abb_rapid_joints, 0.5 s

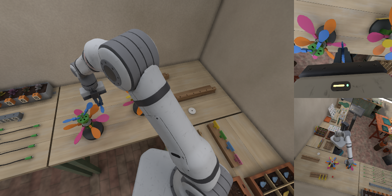R joints -60 39 89 3 60 19, 334 496 220, -10 -9 -99, 64 -77 1, 8. Torso joints 598. Base. Head 11 53. Camera -4 165 801, 59 12 -80, 20 -98 0
MoveAbsJ [-60.2,38.6,89.0,2.8,60.0,19.1], vmax, fine, tool0;
g_MoveTo 7.9;
Set_torso [598.1];
Set_base [0.0,0.0,0.0];
Set_head [11.4,53.3];

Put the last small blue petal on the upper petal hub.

MoveAbsJ [-67.8,37.0,91.2,1.6,59.8,8.5], vmax, fine, tool0;
g_MoveTo 5.8;
Set_base [0.2,0.0,0.0];
